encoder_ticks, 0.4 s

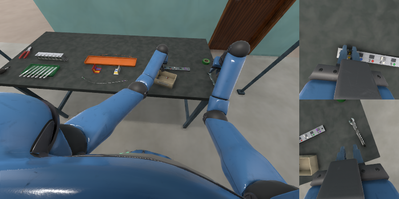R joints 3 45 91 0 -110 0, 706 -253 140, 44 -3 -90, -6 -100 0, 26. L joints -11 56 46 -11 -74 21, 816 109 30, 49 8 -87, 16 -99 0, 17. Torso joints 523. Camera 98 17 616, 53 13 -84, 24 -97 0
2087,2561,3087,2047,795,2049,26,1919,2682,2575,1926,1203,2287,17,523

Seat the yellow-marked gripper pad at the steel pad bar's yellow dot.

2087,2560,3087,2047,795,2049,26,1919,2681,2578,1926,1202,2287,32,523
